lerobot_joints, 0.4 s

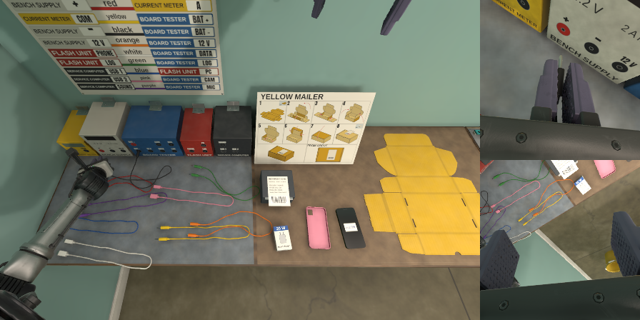R joints 126 -8 -125 38 -39 98 -142, 613 25 643, 0 0 -100, 0 -100 0, 94. L joints -23 39 16 89 -14 -40 -108, 341 685 85, 52 68 -53, 79 -61 0, 10. Torso joints 492. Base. Camera 219 28 823, 43 21 -88, 43 -90 0
{"right_j1.pos": 125.6, "right_j2.pos": -8.1, "right_j3.pos": -124.7, "right_j4.pos": 37.7, "right_j5.pos": -38.8, "right_j6.pos": 97.5, "right_j7.pos": -142.1, "right_grip.pos": 100, "left_j1.pos": -23.4, "left_j2.pos": 38.9, "left_j3.pos": 15.9, "left_j4.pos": 89.0, "left_j5.pos": -13.6, "left_j6.pos": -40.0, "left_j7.pos": -107.7, "left_grip.pos": 10, "t1.pos": 491.9, "forward.pos": 0.0, "left.pos": 0.0, "turn_left.pos": 0.0}

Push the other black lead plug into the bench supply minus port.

{"right_j1.pos": 125.5, "right_j2.pos": -8.2, "right_j3.pos": -124.7, "right_j4.pos": 37.5, "right_j5.pos": -38.8, "right_j6.pos": 97.6, "right_j7.pos": -142.2, "right_grip.pos": 100, "left_j1.pos": -29.5, "left_j2.pos": 46.6, "left_j3.pos": 12.8, "left_j4.pos": 86.4, "left_j5.pos": -8.1, "left_j6.pos": -22.3, "left_j7.pos": -109.8, "left_grip.pos": 0, "t1.pos": 491.6, "forward.pos": -0.1, "left.pos": 0.1, "turn_left.pos": 0.0}
